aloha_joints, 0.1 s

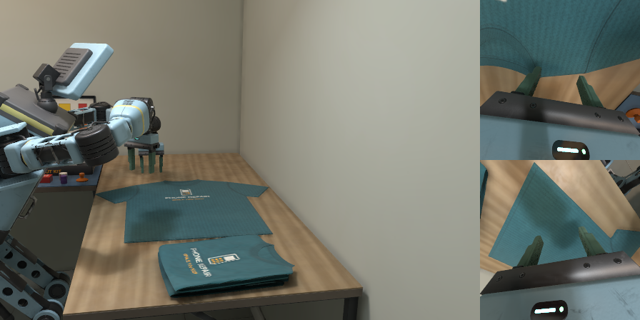R joints 136 42 -83 111 106 -101 19, 455 -178 1009, -1 0 -100, -79 61 0, 70. L joints 128 57 -98 107 92 -86 -40, 504 304 873, 1 1 -100, -100 -1 -1, 70. Torso joints 349. Base. Camera 435 -1766 1425, 22 95 -24, 98 -22 3
[2.229, 0.995, -1.715, 1.860, 1.606, -1.504, -0.700, 0.64, 2.367, 0.729, -1.456, 1.934, 1.857, -1.770, 0.328, 0.64, 0.349, 0.000, 0.000, 0.000]

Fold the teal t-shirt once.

[2.219, 0.996, -1.718, 1.861, 1.598, -1.495, -0.699, 0.64, 2.304, 0.801, -1.460, 1.939, 1.790, -1.757, 0.101, 0.64, 0.349, 0.000, 0.000, 0.000]
